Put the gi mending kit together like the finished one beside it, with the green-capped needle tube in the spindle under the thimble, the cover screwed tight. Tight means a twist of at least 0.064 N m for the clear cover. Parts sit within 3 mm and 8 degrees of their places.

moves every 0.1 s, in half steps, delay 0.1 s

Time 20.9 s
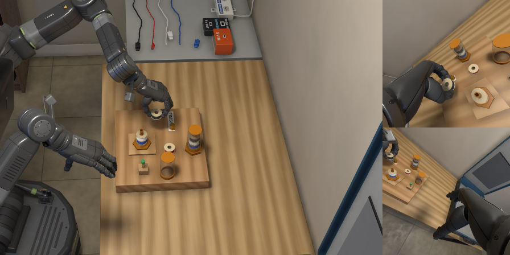C549 R451787462500600500600500508096t515488623i521606624m504606625r487607622l472604602e384777405 L489827546501600500401501487029t515476624i523433625m506432625r490460559l479460554e432772618

L445480432499482502500l500499498e508472431
L463498454499486502500
L481512478
L493514496r500498499l500499499
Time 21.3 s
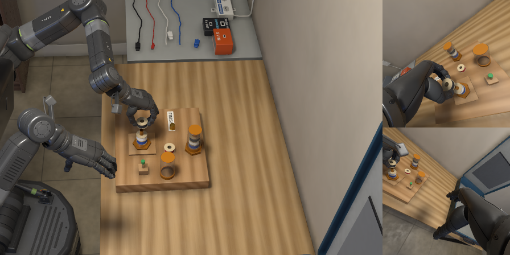C549 R451787461500600500600500508096t515488623i521606624m504606625r487607622l472604602e384777405 L480824534500600499403500475029t515476624i523433625m506432625r490459557l478459552e433766605

hold
L497498501500500500500
hold
L499498502
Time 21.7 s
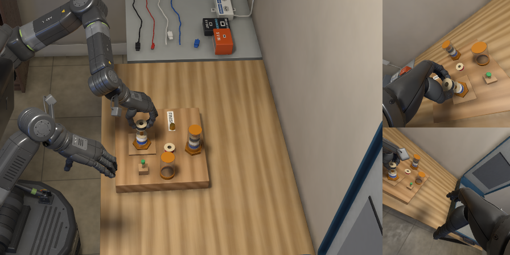C549 R451787462500600500600500508096t515488623i521606624m504606625r487607622l472604602e384777405 L479826533500600499403500475029t515476624i523433625m506432625r490458556l478458551e434766604

L499508502503500499500
L500518500
L498522499503500499500
L499520502
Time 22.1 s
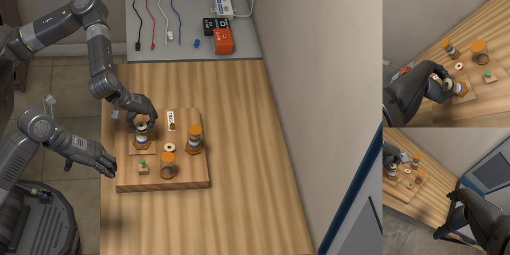C549 R451787461500600500600500508096t515488623i521606624m504606625r487607622l472604602e384777405 L480828533500600501403501475029t515476624i523433625m506432625r490457556l478458551e434767603

L498520503t500487497
L498520503t500490498i500505499m500505498
L499516502t500497500i500502500m500502500
L499510502t500501500i500499500m500499500
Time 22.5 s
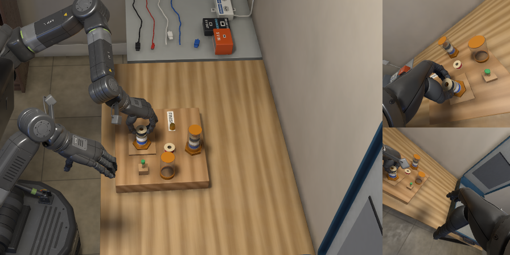C549 R451787461500600500600500508096t515488623i521606624m504606625r487607622l472604602e384777405 L480833533500600502403501475029t515476624i524433625m506432625r490457556l478458551e435769602

Lt500501500i500498500m500499500
Lt500501500i500498500m500498500
Lt500502500i500497500m500498500
Lt500505500i500493500m500494500r500501501l500501501
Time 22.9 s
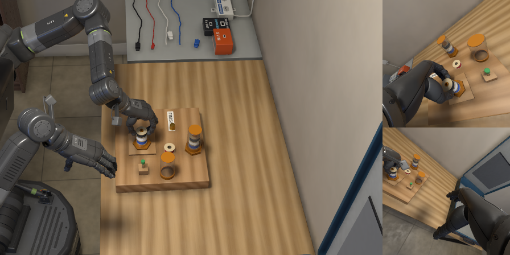C549 R451787461500600500600500508096t515488623i521606624m504606625r487607622l472604602e384777405 L480834533500600501403501475034t515478624i524431626m506429626r490457556l478458551e436770602

Lr500503503
Lt500502500r500502506l501502505
Ll501501503
L498498503r500500503l501501505
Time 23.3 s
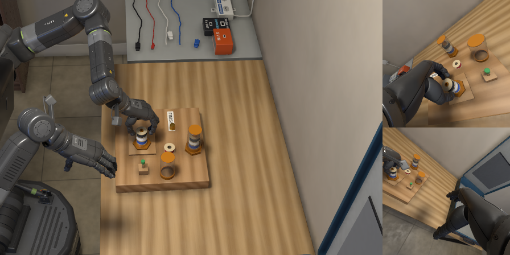C549 R451787461500600500600500508096t515488623i521606624m504606625r487607622l472604602e384777405 L480834533500600501403501475043t515482624i524424626m506424626r490460559l478459553e436770602

Lr500500502l500501504
Lr500500502l500501504
Lr500500502l500500502
L499498502r500500502
L499490502500496500500r500500502
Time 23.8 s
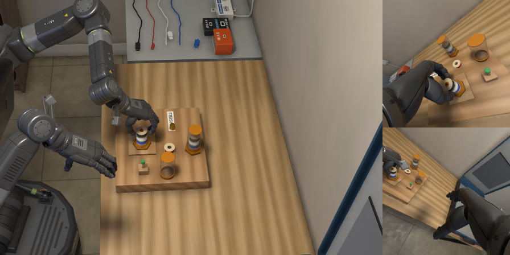C549 R451787461500600500600500508096t515488623i521606624m504606625r487607622l472604602e384777405 L480834533500600501403501475044t515482624i524424626m506424626r490460564l478461559e436770602

L499472502498488499500
L499456483498478499500t500495500i500506500m500506500
L502446453500472500500e496472427
L505454421500470500500t500495500i500506500m500506500
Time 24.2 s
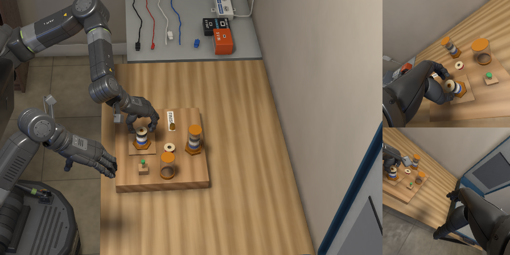C549 R451787462500600500600500508096t515488623i521606624m504606625r487607622l472604602e384777405 L480829532501600501406501467041t515481624i524425626m506425626r490460566l479461559e435768599

L508468402500468500500t500496500i500505500m500505500
L507494403498468499500t500496500i500503500
L507516418498468499500t500496499i500503499m500503499e507550389
L505530446498474499500t500499500i500501500m501500500e513564422
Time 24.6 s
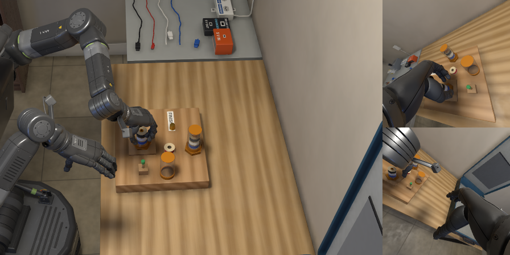C549 R451787461500600500600500508096t515488623i521606624m504606625r487607622l472604602e384777405 L481823513500600501415500447028t515475624i524433626m506433626r490460566l479461559e435767575

L501532477498484499500t500499500e514556461
L499522494i500499500m500499500e510534485
L498510503500498500500e506520494
hold
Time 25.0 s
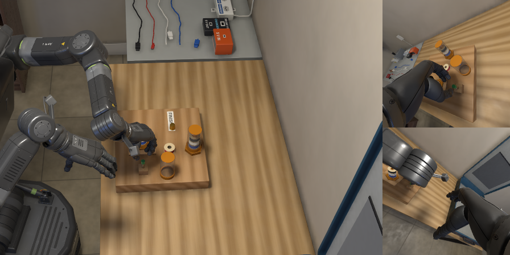C549 R451787462500600500600500508096t515488623i521606624m504606625r487607622l472604602e384777405 L482829506500600500423500436025t515473624i524434625m507433625r490460566l479461559e437778565

hold
hold
hold
L499512502498500499500e506518502
